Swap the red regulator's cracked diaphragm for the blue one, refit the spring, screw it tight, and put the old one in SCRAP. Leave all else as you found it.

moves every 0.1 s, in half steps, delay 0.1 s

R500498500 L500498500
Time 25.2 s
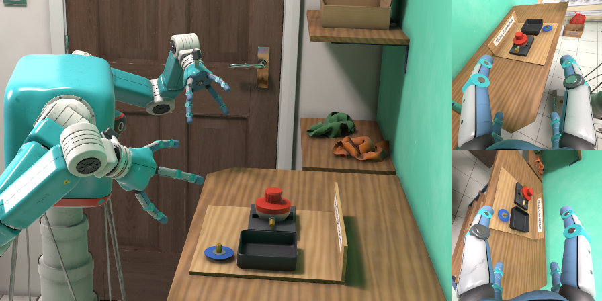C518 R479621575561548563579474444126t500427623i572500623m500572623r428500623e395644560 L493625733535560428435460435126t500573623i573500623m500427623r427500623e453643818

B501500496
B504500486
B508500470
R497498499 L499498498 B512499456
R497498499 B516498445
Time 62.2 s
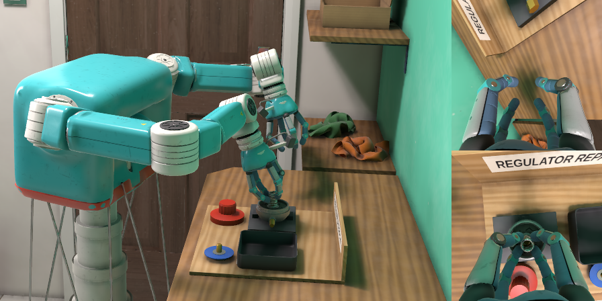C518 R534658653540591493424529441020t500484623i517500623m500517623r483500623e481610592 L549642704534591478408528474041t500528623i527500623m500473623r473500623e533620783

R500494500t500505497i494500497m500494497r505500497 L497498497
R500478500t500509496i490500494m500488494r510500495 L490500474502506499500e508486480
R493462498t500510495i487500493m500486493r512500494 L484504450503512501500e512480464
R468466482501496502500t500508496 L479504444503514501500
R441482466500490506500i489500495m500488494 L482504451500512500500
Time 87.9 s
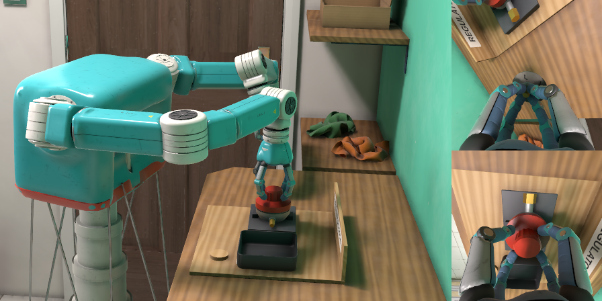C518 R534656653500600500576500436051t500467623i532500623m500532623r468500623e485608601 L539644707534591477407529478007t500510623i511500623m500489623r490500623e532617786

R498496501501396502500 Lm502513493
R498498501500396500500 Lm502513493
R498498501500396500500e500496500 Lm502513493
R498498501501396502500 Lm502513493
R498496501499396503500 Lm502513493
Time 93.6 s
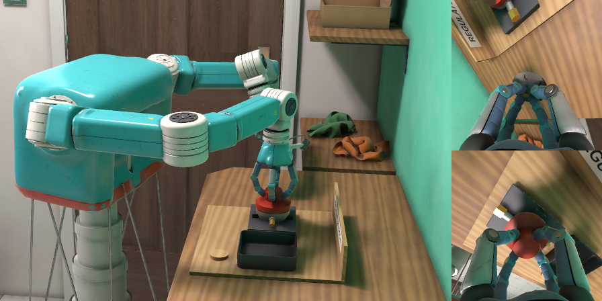C518 R534657653500600500480500402034t500476622i524500622m500523622r477500622e485609601 L539644707534591477407529478007t500510623i510500623m500489624r490500623e532617786

Lm503513493
R496494501500498500500t500514494i480500491m500480491r520500491 Lt501491495m503513493
Rt500501500i499500500m500499500r501500500 Lt501491495m503513493
R497494503500496500500t500499500i501500500m500501500r499500500 Lt501491495m503513493
Rt500498500i502500500m500502500r498500500 Lt501491495m503513493
R498496501500472500500t500497499i502500499m500503499r497500499e500494500 Lt501491495m503513493
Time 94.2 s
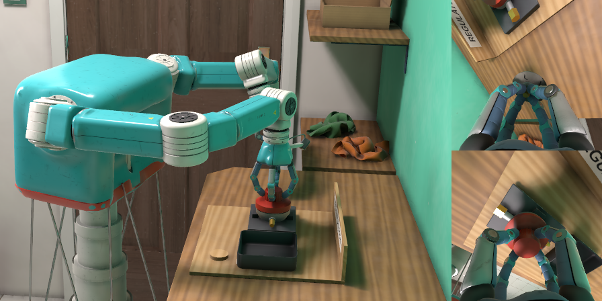C518 R534657653500600500481500402038t500474623i526500623m500525623r475500623e485609601 L539644707534591477407529478007t500510623i510500623m500489624r490500623e532617786

R498496501500432500500t500496500i502500500r497500500 Lt501491495m503513493
R498496501501404502500t500498500i502500500 Lt501491495m503513493
R498498501501396502500m500501500 Lt501491495m503513493
R500498500500396500500m500502500r498500500 Lm503513492
R498498501500394500500t500499500i502500500m500503500r497500500e500496500 Lm503513492
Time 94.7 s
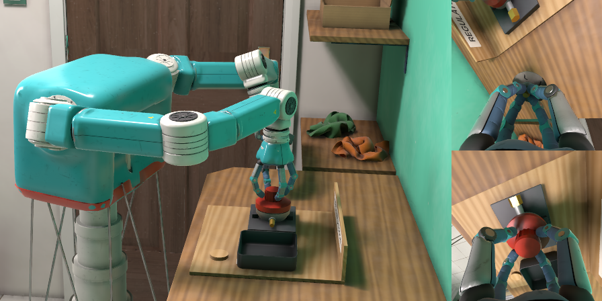C518 R534657653500600500542500409044t500471622i529500622m500528622r472500622e485608601 L539644707534591477407529478007t500510623i510500623m500489624r490500623e532617786

R498498501499394503500m500503501 Lt501491495m503513493
R498496501499396503500t500498501r498500501 Lm503513493
R498496501500394500500t500498501i502500501m500502501 Lm503513493
R497498499500394500500r499500501 Lm503513493
R497498499501394502500 Lm503513493
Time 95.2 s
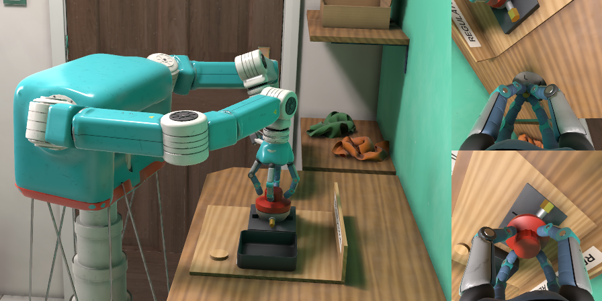C518 R534657653500600500599500486049t500469623i531500623m500531623r469500623e485608601 L539644707534591477407529478007t500510623i510500623m500489623r490500623e532617787

R498496501501396502500e500496500 Lm503513493
R501496502501396502500 Lm503513493
R498496501500394500500 Lm503513493
R498498501500394500500 Lm503513493
R498498501501394502500 Lm503513493
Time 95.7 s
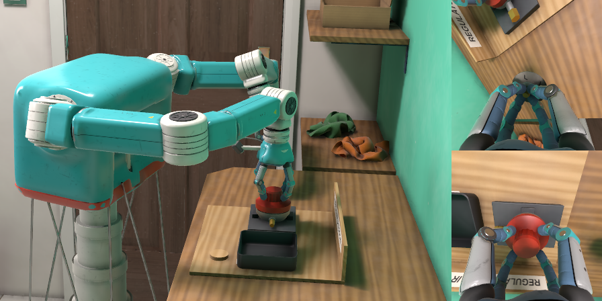C518 R534657653500600500566500575050t500468623i532500623m500532623r468500623e485608601 L539644707534591477407529478007t500510623i510500623m500489623r490500623e532617787

R498498501499394503500 Lm503513493
R498496501500394500500e499492498 Lm503513493
R498496501500394500500 Lm503513493
R498496501500396500500 Lm503513493
R498498501501394502500 Lm503513493
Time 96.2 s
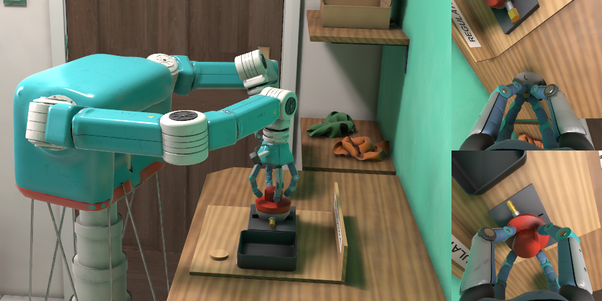C518 R534657653500600500473500596050t500468623i532500623m500532623r468500623e485608601 L539644707534591477407529478007t500510623i510500623m500489623r490500623e532617786

R498498501501394502500 Lm503513493
R498498501500396500500 Lm503513493
R498496501500394500500 Lm503513493r514500492
R498496501500418500500 Lm503513493
R498498501500460500500 Lm503513493
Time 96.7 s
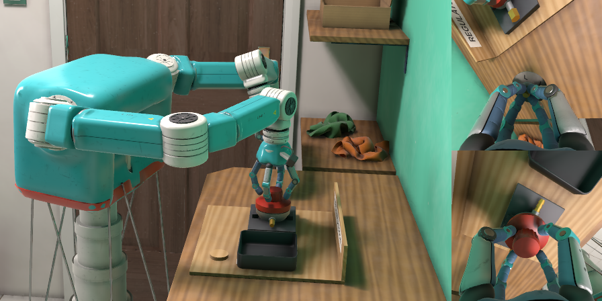C518 R534657653500600500405500530050t500468623i532500623m500532623r468500623e485609601 L539644707534591477407529478007t500510623i510500623m500489623r490500623e532617786

Lm503513493
Lm503513493
Lm503513493
Rt500508500i491500500m500492500r509500500 Lm503513493
R500496500500502500500t500512500i488500500m500488500r512500500 Lm503513493
R500496500500504500500t500504499i495500499m500496499r505500499e501492502 Lm503513493
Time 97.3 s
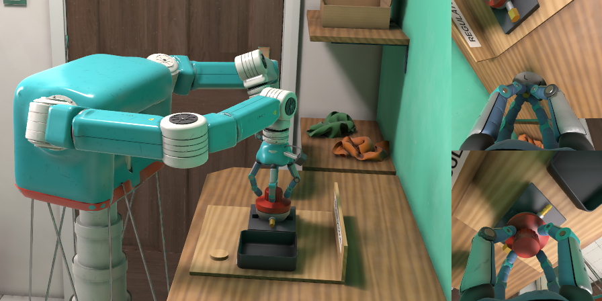C518 R534657653500600500401500513047t500470623i531500623m500531623r470500624e485609601 L539644707534591477407529478007t500510623i510500623m500489623r490500623e532617786

R498496501500504500500t500510495i484500493m500484493r517500492 Lm503513493
R496498501500512500500t500521488i470500482m500471483r530500482 Lm503513493
R498500501500526500500t500528483i462500473m500463474r538500473 Lm503513493
R498498501500548500500t500526485i463500475m500465476r537500475 Lm503513493
R496498501499576498500 Lm503513493
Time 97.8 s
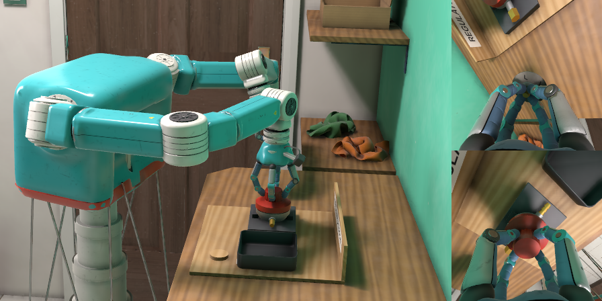C518 R534657653500600500403500524034t500476622i524500622m500524622r476500622e485609601 L539644707534591477407529478007t500510623i510500623m500489623r490500623e532617787

R496498501499596498500i464500476m500465477r536500476 Lm503513493
R496498501500602500500e500498500 Lm503513493
R496496501500602500500 Lm503513493
R496496501499602498500 Lm503513493
R496496501499602498500 Lm503513493
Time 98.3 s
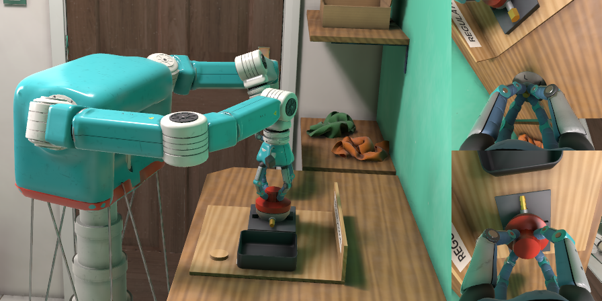C518 R535657653500600500453500588034t500476622i524500622m500523621r476500622e485609601 L539644707534591477407529478007t500510623i510500623m500489623r490500623e532617787

R496496501500602500500e500496500 Lm503513493
R496496501500602500500 Lm503513493
R496496501499602498500 Lm503513493
R496496501499602498500 Lm503513493
R496496501499604498500 Lm503513493
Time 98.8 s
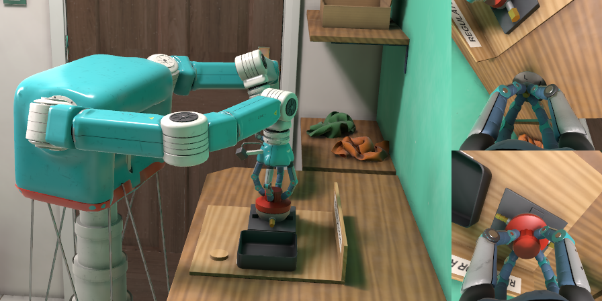C518 R535657653500600500545500589034t500476622i524500622m500523621r476500622e485609601 L539644707534591477407529478007t500510623i510500623m500489623r490500623e532617786

R496496501500602500500e501496502 Lm503513493
R496496501500602500500 Lm503513493
R496496501499602498500 Lm503513493
R496496501499602498500 Lm503513493
R496496501499602498500 Lm503513493
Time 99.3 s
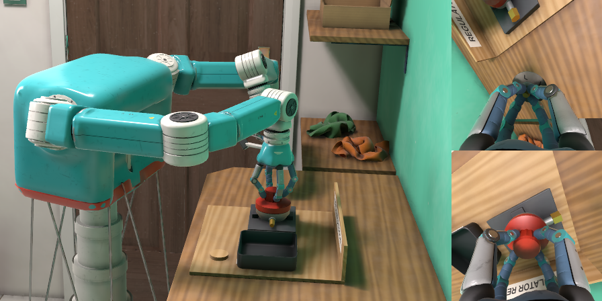C518 R535657653500600500599500514034t500476622i524500622m500524621r476500622e485609601 L539644707534591477407529478007t500510623i510500623m500489623r490500623e532617787

R496496501499602498500e500496500 Lt501491494m503513493
R496496501499602498500 Lt501491494m503513493
R496496501499602498500 Lt501491495i487499493m503513493r514499492
R496496501499602498500 Lt501491495i487499493m503513493r514499492
R496496501499604498500e500494500 Lt501491495i487499493m503513493r514499492
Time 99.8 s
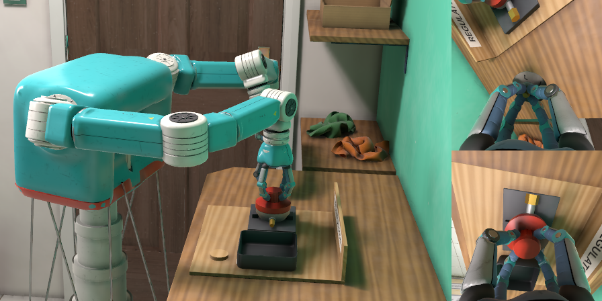C518 R534658653500600500568500427034t500476622i524500622m500524621r477500622e485609601 L539644707534591477407529478007t500510622i510500623m500489623r490500623e532617787

R496494501500602500500 Lt501491495i487499493m503513493r514499492
R498494501500602500500 Lt501491495i487499493m503513493r514499492
R498494501499580498500 Lt501491495i487499493m503513493r514499492
R496494501499538498500 Lt501491495i487499493m503513493r514499492
R498494501500510500500 Lt501491495i487499493m503513493r514499492
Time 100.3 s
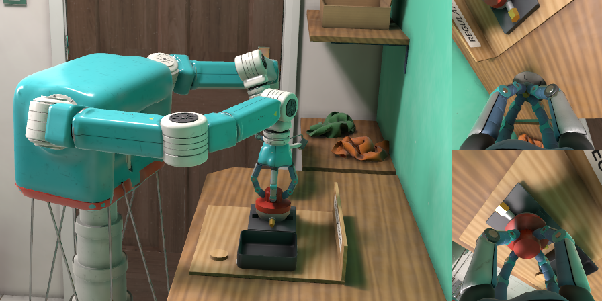C518 R534658653500600500485500401034t500476622i524500622m500524621r477500622e485609601 L539644707534591477407529478007t500510622i510500623m500489623r490500623e532617787

Lt501491495i487499493m503513493r514499492
Lt501491495i487499493m503513493r514499492
Lt501491495m503513493r514499492
Lt501491495m503513493r514499492
R496492501 Lt501491495m503513493r514499492
Lt501491495m503513493r514499492
Lt501491495m503513493r514499492
Lt501491495m503513493r514499492
Lt501491495i486499493m503513493r514499492
Rt500520490i471499484m500472485r529499484 Lt501491495i486499493m503513493r514499492
R496490501t500507497i489500496m500490496r511500496 Lt501491495m503513493r514499492
R496490501498498501500t500499500i501500500m500501500r499500500 Lt501491495i487499493m503513493r514499492
R496492501498496501500t500498500i502500500m500502500r498500500 Lt501491495i487499493m503513493r514499492
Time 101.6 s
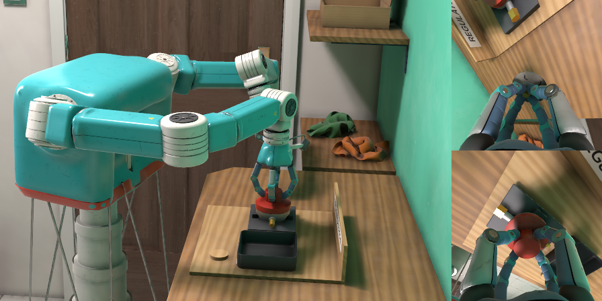C518 R534657653500600500481500402035t500476622i524500622m500524622r476500622e485609601 L539644707534591477407529478007t500510622i510500623m500489623r490500623e532617787

R496492501500490500500t500497500i502500500m500502500r497500500 Li487499493m503513494r514499492
R498496501500454500500t500497500i502500500m500503500r497500500 Li487499493m503513494r514499492
R498498501500416500500 Lt501491495m503513493
R498498501501398502500t500499500i501500499 Li487499493m503513493r514499492
R498498501501396502500i501500500r498500500e500496500 Li487499493m503513493r514499492
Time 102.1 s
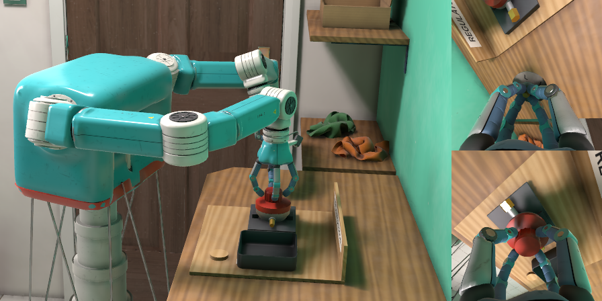C518 R534657653500600500516500401043t500471622i528500623m500528622r472500623e485609601 L539644707534591477407529478007t500510622i510500623m500489624r490500623e532617787

R498498501501394502500t500498500i502500500m500502500r497500500 Li487499493m503513493r514499492
R498498501500394500500i503500500r497500500 Li487499493m503513493r514499492
R498498501500394500500t500498500i502500500m500502500 Lt501491496i487499493m503513493r514499492
R498498501501396502500t500498501i502500501m500502501 Lt501491496i487499493m503513493r514499492
R498496501499396503500 Li487499493m503513493r514499492
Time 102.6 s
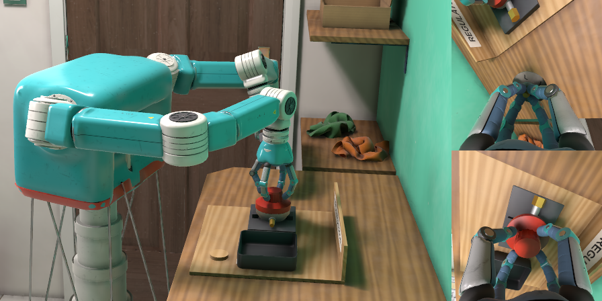C518 R534657653500600500591500459048t500469622i531500622m500531622r469500623e485609601 L539644707534591477407529478007t500510622i510500623m500489624r490500623e532617787

R498496501500396500500e499494498 Lt501491495i487499493m503513493r514499492
R500496500500394500500r499500500 Lt501494496i490499495m503509495r510499494
R499498498501394502500 Li490499495m503509495
R498498501501394502500 Lm503510495
R498498501500394500500 Lt501494497i490499495m503510495r510499495
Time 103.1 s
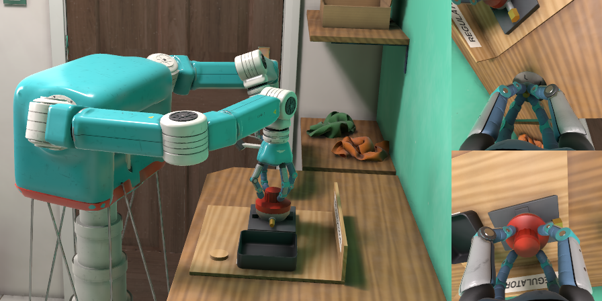C518 R534657653500600500585500553051t500468623i532500623m500532623r468500623e485608601 L539644707534591477407529478008t500510622i510500623m500489623r489500623e532617786

R498496501500394500500 Li490499495m503510495r510499495
R498496501499394503500 Li490499495m503510495r510499495
R498496501499394503500e501494504 Li490499495m502510496r510499495
R498496501500396500500 Li490499495m502510496r510499495
R498498501500396500500 Li490499495m502510495r510499495
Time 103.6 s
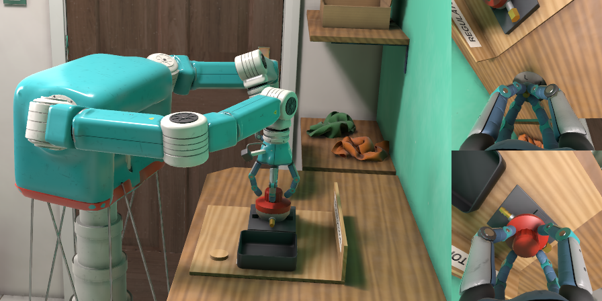C518 R534657653499600500502500600051t500468623i532500623m500532623r468500623e485609602 L539644707534591477407529478008t500510623i510500623m500489624r489500623e532617787

R498498501501394502500 Li490499495m502510495r511499495
R498496501501394502500 Li490499495m502510495r511499495
R498498501501396502500 Li490499495m502510495
R498498501500396500500e499496498 Li490499495m502510495r510499494
R498496501500402500500 Li490499495m502510495r510499494
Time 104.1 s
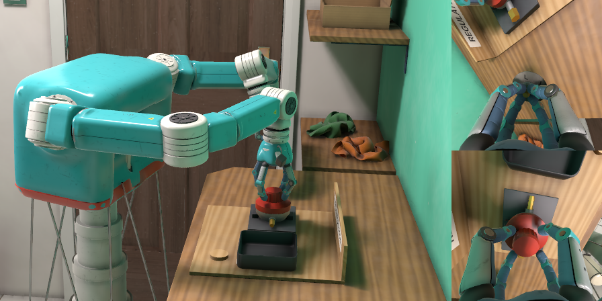C518 R534657653499600500418500557051t500468623i532500623m500532623r468500623e485609602 L539644707534591477407529478008t500510623i510500623m500489624r489500624e532617787

R498496501500438500500 Li490499495m502510495r510499494
Li490499495m502510495r510499495
Li490499495m502510495r510499495
R498496501500500500500 Li490499495m502510495r510499495
Li490499495m502510495
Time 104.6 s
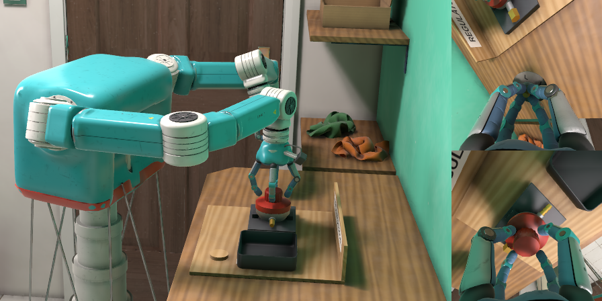C518 R534657653500600500401500513051t500468623i532500623m500532623r468500623e485609601 L539644707534591477407529478008t500510623i510500623m500489624r489500623e532617786

Rt500504500i495500500m500495500r504500500 Li490499495m502510495
R498498501500502500500t500512500i488500500m500488500r511500500 Lm502510495
Rr511500500 Lm502510495
R498498501500504500500t500503499i493500498m500494498r505500499 Lm502510495
R498498501500506500500t500512493i481500490m500483491r516500492 Lm502510495
R498504501500518500500t500522487i468500480m500469481r529500482 Lm502510495
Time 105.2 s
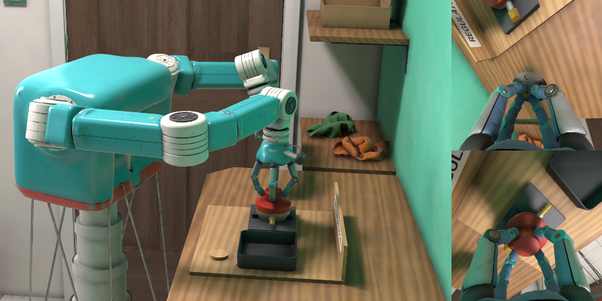C518 R534657653500600500401500516037t500474624i525500624m500525623r475500623e485609601 L539644707534591477407529478008t500510623i510500623m500489624r489500623e532617786

R498508501500534500500t500528483i462500473m500463474r536500475 Lm502510495
R498506501500564500500m500464475 Lm502510495
R498504501499590498500t500526485m500465476r534500478 Lm502510495
R496504501499600498500i463500475e499500498 Lm502510495
R496504501500604500500 Lm502510495
